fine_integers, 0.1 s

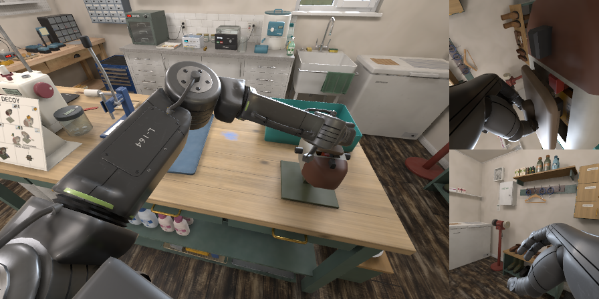R 487 -414 1078, 79 8 -61, 45 -76 48, 34, tips 12 16 104, 20 62 105, 5 62 105, -8 33 55, -18 32 50. L 675 -58 1126, 83 27 -49, -24 96 14, 4, tips 14 -27 104, 14 -49 105, 6 -38 53, -9 -36 47, -18 -35 43. Base. Head 27 42. Camera 128 36 1473, 66 34 -67, 45 -89 0
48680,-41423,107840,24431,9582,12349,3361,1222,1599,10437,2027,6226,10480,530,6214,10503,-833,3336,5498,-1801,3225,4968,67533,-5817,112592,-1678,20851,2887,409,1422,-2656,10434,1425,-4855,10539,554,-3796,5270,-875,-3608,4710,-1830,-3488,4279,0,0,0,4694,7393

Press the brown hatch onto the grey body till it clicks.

48683,-41416,107845,24423,9586,12349,3354,1203,1536,10436,2024,6232,10477,607,6236,10497,-837,3340,5514,-1743,3218,4883,67486,-5798,111911,-1667,20828,2962,56,1468,-3649,10131,1499,-3858,10155,551,-3803,5270,-905,-3550,4682,-1794,-3488,4270,3,0,-1,4688,7393
